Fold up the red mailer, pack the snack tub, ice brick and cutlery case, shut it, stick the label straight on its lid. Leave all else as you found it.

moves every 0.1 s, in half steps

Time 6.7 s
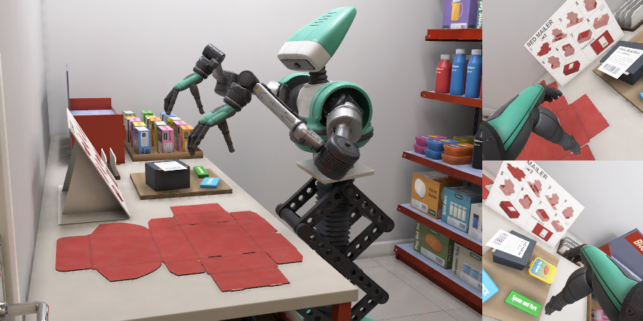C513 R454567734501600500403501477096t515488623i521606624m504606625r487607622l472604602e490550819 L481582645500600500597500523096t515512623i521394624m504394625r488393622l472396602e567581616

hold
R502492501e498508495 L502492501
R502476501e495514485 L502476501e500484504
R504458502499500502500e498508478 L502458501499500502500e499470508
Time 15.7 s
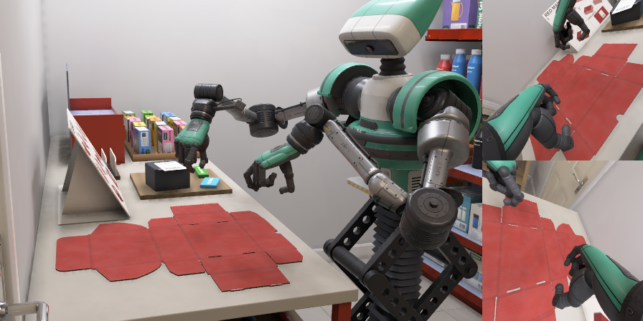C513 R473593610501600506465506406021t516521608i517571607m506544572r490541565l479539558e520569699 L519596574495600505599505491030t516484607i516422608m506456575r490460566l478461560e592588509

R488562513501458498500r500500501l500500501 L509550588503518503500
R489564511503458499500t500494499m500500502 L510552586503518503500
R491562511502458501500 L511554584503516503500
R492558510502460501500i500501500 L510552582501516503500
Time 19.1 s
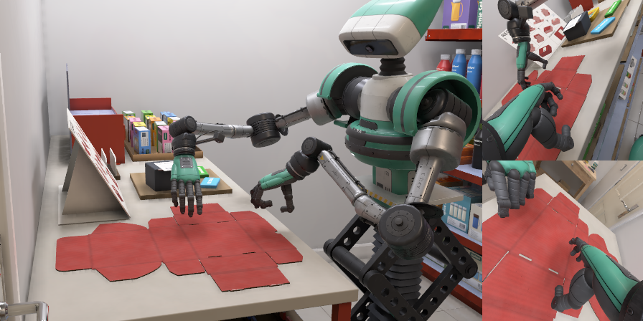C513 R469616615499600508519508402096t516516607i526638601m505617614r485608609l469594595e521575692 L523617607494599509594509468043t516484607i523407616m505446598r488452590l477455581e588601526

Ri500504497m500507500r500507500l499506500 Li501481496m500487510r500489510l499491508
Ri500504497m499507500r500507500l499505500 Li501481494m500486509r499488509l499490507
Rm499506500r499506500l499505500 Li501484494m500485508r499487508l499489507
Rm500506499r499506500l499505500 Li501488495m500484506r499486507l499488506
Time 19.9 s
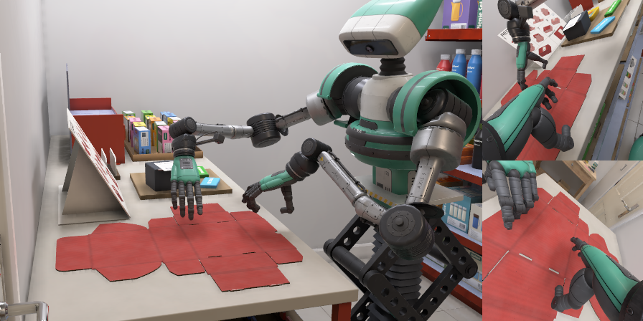C513 R469618615499600508519508402096t516516607i527643597m504635613r484626608l466609594e521576692 L522619608494599509594508468080t516484607i525372606m505406616r486416610l473424597e589601526

R496552509m500507497r499506498l499505498 L494556500504500491500i500495498m500481498r499482500l497485499
R498548504m500507497r499506497l499504499 L494548498503500493500i501495498m500483498r499482498l497485498e509500495
R499538502m500506497r499506497l499504498 L496536498502500494500i500495498m500488499r499486499l497487498
R501530503m500506496r500506497l498504498 L499526497i500495497m500491500r500490500l498491499
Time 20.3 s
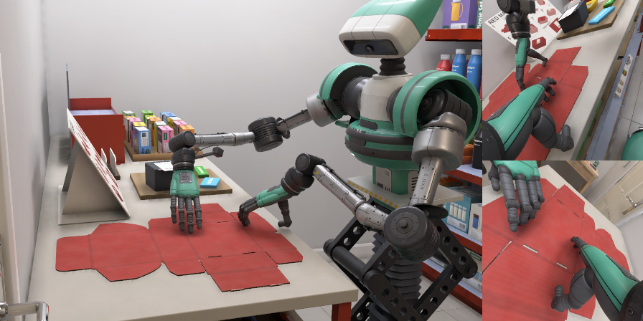C513 R469628616499600508519508402096t516516607i527643596m504645609r483634605l465615591e522579692 L521628608498599512595505468094t516484607i526365603m505385614r485393609l469405596e591602525

R498530504506500502500m500506496r500505497l498504497 L501526498i500495496m499493500r500493500l498493499
R498538506514500502500m501505497r500505497l499504497 Li501495496m498495502r500493500l499494499
R497534503m502502499r499505496l499504497 Li501495496m497499504r499493500l499494499
R498530499513500499500m501499502r499504497 Lm498503506r499494500l499495499
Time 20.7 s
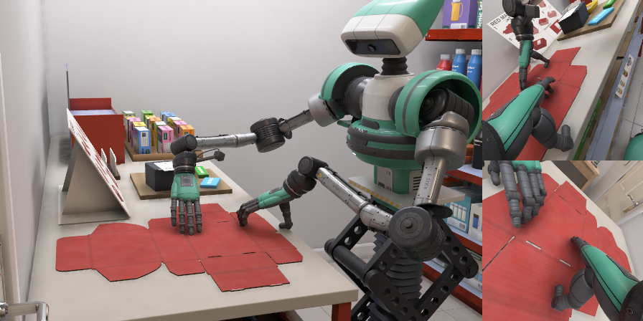C513 R469630617497600508518509402096t516517607i527643596m504655600r483642600l463621587e523580692 L522629608496599512594508468096t515484607i527358598m504376612r485383610l467396594e592602525

Rm501497505r498503498l499503498 Lm499506508r499494499l499495499
Rm500494508r498502498 Lm500507508r500494499l499495499
Rm500490511r499503497 L493518495m501507507r500494499l499495499
Rm499488513r500502498 L487516495m502502505r500494499l499495498
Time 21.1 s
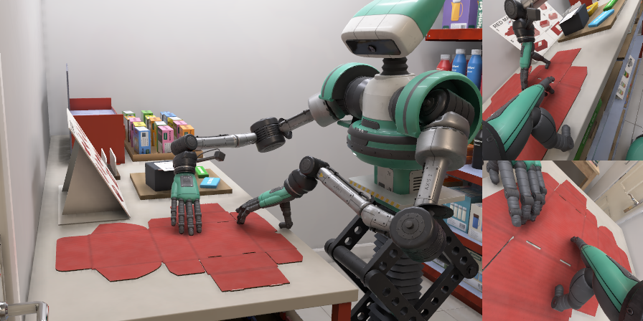C513 R469630617496600509517509402096t516516607i527643596m505656599r481646597l462624585e523580692 L522628608494599512594509468096t515484607i527357597m504376617r484375608l465389593e593602524

Rm499490511r501500500l500500499 L481512494m503497502r500494498l499495498
L474512494m502492498r499494497l498495497
L471514492m500483491r499494497l498495497
L475516492m496480489r499494497l498495497
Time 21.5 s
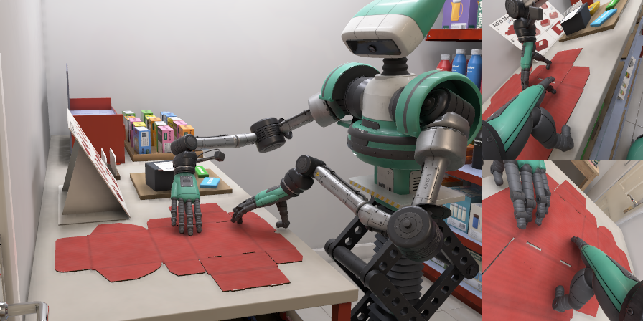C513 R468630617496600508518509402096t514516607i527643596m503656599r482646597l462622587e523580692 L519628607496599512594508468096t515484607i527357597m509377619r483367605l463382590e591602525

Rm502496504r500499501l499503496 Lm491481489r500495497l499496497
R503528503m506496504 Lm486481488r500495497l499497497
Rm509494506 Lm485482487r500495497
Ri500500501m512490510 L485510494495498496500m484482487r500495497
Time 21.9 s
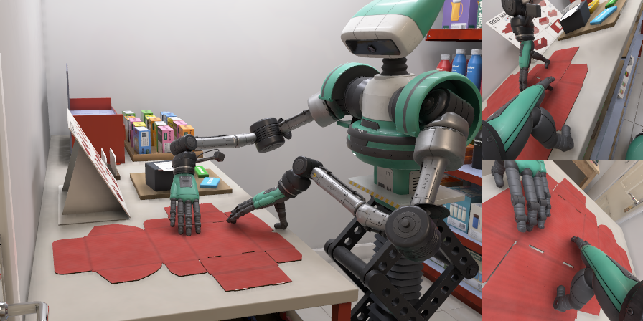C513 R468630617496599509517510402096t513517606i527644596m502657597r482645597l462623585e523580691 L518629606497599512594506468096t516484607i527357597m499360608r483359601l462377586e590602525

Rm514486514 L497500501494500510500m499494497r500496496l500499499
Ri499499502m514487514r500499500 L506496502489500528500m507500504
L507492503489500539500m509501505
L507490503487500542500m506499502
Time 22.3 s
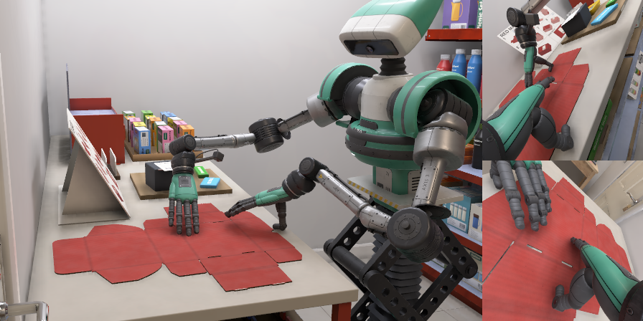C513 R467630616497600509516509402096t515517607i527644597m506656599r482644598l462624585e523580692 L518628606482598505592519467096t515484607i527357597m501355607r483355597l462376585e593603525

L506490502485500546500m503496498
L504488502487498549500m501495496
L504486502488500545500m501495496e533506498
L504482502489500537500m500496496e523502496
